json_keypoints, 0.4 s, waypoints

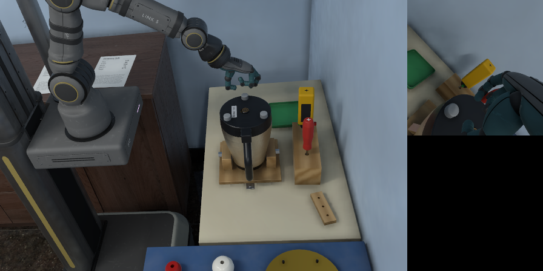R 513 23 245, 0 0 -100, 100 1 0, 19, tips 12 18 92, 16 62 93, 6 36 60. Base. Camera 550 -928 952, -13 73 -67, 99 6 -13
{"arm": {"points": [513.4, 22.7, 364.8, 493.7, 22.3, 244.8, 532.8, 22.8, 244.7], "thumb": [12.5, 17.5, 91.7], "index": [15.8, 62.1, 92.9], "middle": [5.5, 36.4, 60.2]}, "base": [0.0, 0.0, 0.000]}

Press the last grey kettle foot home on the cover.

{"arm": {"points": [493.2, -18.2, 407.0, 465.6, -18.6, 287.1, 520.1, -18.0, 286.9], "thumb": [11.8, 6.7, 91.2], "index": [12.8, 72.1, 91.9], "middle": [5.5, 36.4, 62.4]}}
